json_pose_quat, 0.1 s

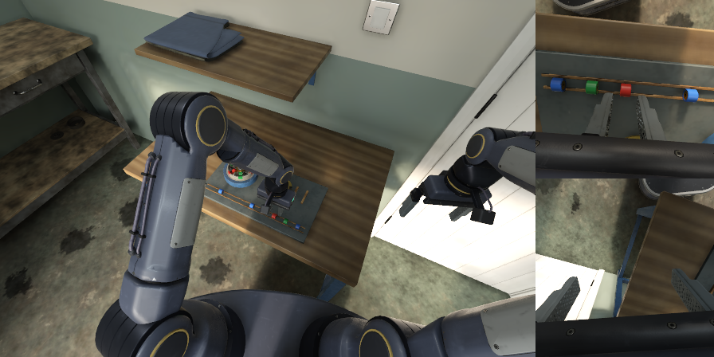R 367 -357 261, 0 0 -100, 0 100 0, 110. L 456 20 58, 0 0 -100, 37 93 0, 28. Base. Camera 46 6 785, 60 6 -80, 10 -100 0
{"right": {"position": [0.367, -0.357, 0.261], "rotation": [0.001, 0.000, -1.000, 0.000], "gripper": 0.110}, "left": {"position": [0.456, 0.020, 0.058], "rotation": [0.000, 0.189, 0.982, 0.001], "gripper": 0.028}, "base": [0.000, 0.000, 0.000]}

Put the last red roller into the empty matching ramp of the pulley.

{"right": {"rotation": [0.000, 0.000, -1.000, 0.000]}, "left": {"position": [0.456, 0.021, 0.044]}}
